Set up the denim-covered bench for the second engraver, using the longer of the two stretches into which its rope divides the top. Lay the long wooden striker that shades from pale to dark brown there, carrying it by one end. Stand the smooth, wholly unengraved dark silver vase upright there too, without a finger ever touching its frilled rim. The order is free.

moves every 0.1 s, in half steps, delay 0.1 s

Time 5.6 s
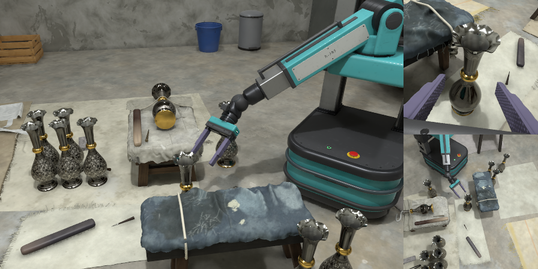C529 R499686530444559441427499568090e559631573

R498500500
R495506495500494500500
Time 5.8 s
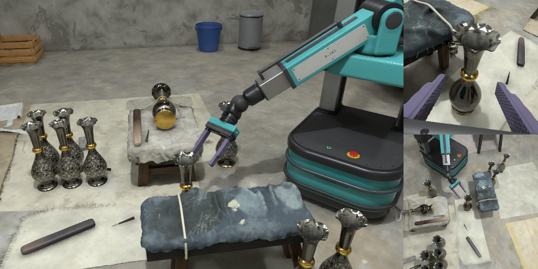C529 R499686530444559441427499568090e559631573

R489512490500486500500
R480522487500476500500
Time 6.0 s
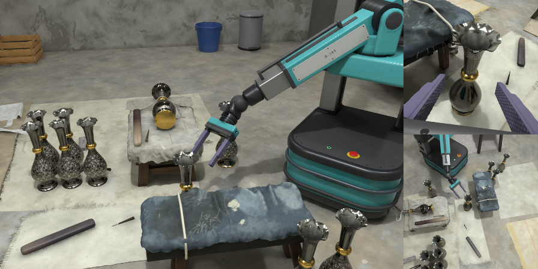C529 R499687530446559440425499566090e556632574

R474528484500470498500
R471532481500466498500
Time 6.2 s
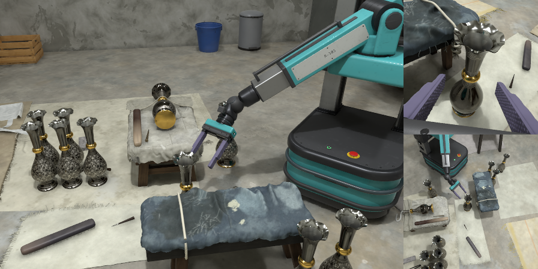C529 R496689528452559435419499559090e549635575

R471534479500462500500
R470538475500462500500
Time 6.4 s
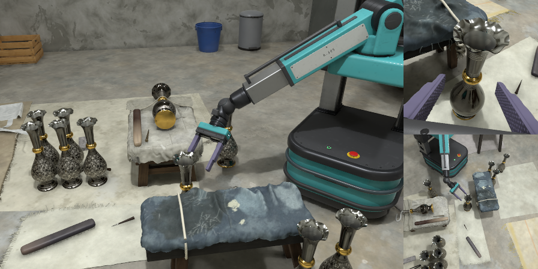C529 R493693526461559429412500548090e539639577

R470540471500464500500
R473542463500472498500
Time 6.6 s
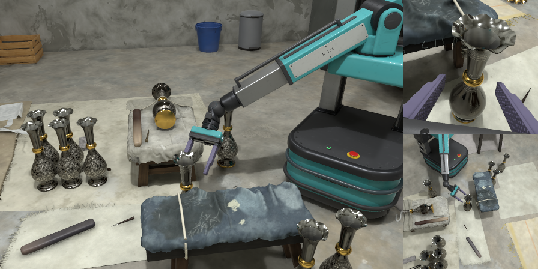C529 R491696524469559426408500539090e534641577

R477544456500480498485
R483542453500488500500
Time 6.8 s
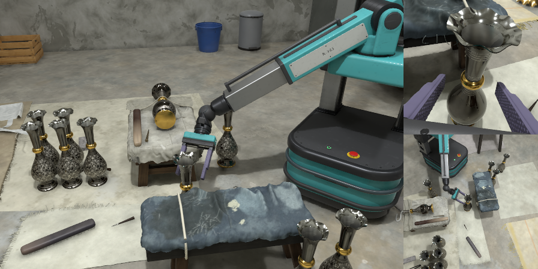C529 R488701519479559422404500527090e522648574

R488534458
R491524468
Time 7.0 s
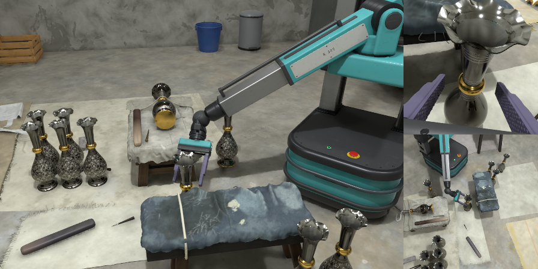C529 R486706514482559421403500523090e520652570

R494516477
R496510487
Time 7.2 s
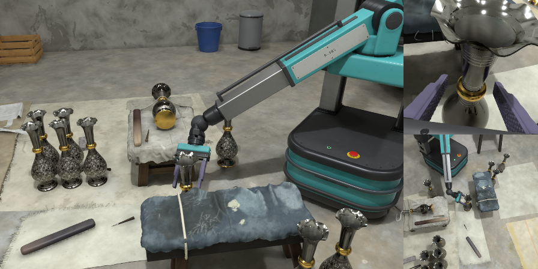C529 R485708511482559422403500523075e519653568

hold
hold
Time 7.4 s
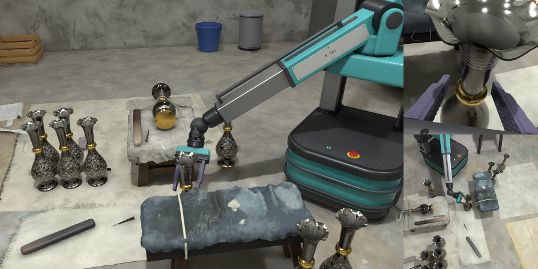C529 R485709510481559422403500523075e519654567

R500500500500500500460
R500500500500500500460
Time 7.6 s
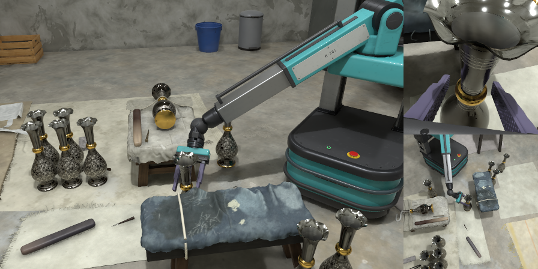C529 R485709510481559422403500523065e519654567

R500500500500500500460
R502500500500500500490
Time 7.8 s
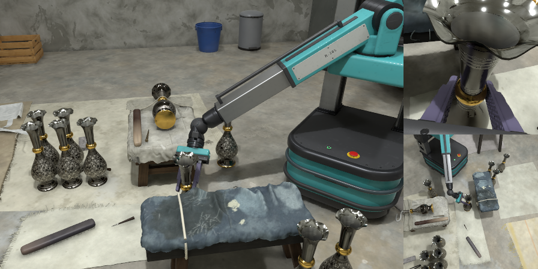C529 R485709510481559422403500523049e519654567

R502496500500500500490
R500480500500500500490
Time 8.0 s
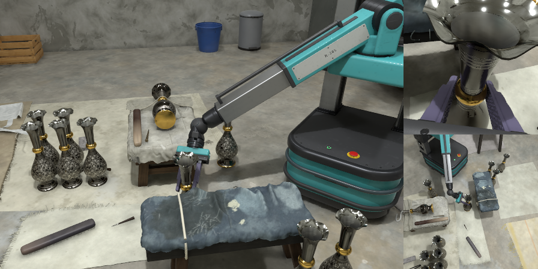C529 R485709510481559422403500523049e519654567

R500460500500500500490
R500430500500500500490
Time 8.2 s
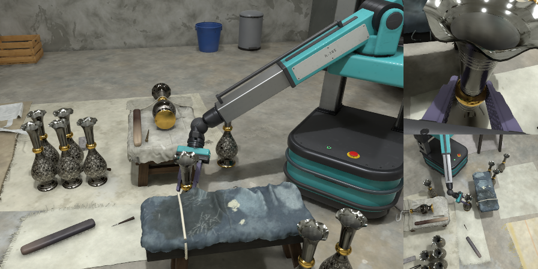C529 R485707510481559422403500523047e519651567

R500410502500500500490
R500400500
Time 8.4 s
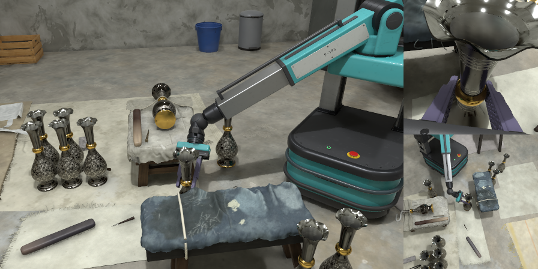C529 R485699510482560422403500523047e520643567

R498402500
R500418500
